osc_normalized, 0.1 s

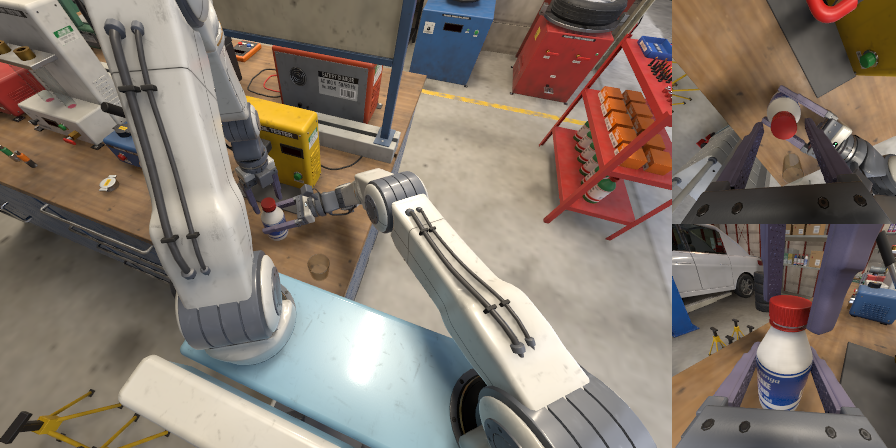R 562 370 74, -48 84 -26, 87 50 0, 64. L 571 355 153, 0 -1 -100, 90 -44 0, 60. Camera 226 26 707, 52 20 -83, 36 -93 0

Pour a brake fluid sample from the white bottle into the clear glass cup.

[0.003, 0.001, 0.000, 0.000, 0.000, 0.000, -0.43, 0.000, 0.000, 0.000, 0.000, 0.000, 0.000, -0.50]
